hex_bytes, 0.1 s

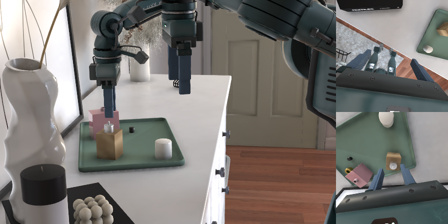R -148 380 1319, -1 100 1, 0 1 -100, 46. L 17 250 1062, 0 100 0, -16 0 99, 110. Base. Camera 1467, 0 28 96, 100 2 0

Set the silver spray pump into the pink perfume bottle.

80080480B800800800950800800800800800800000800800800
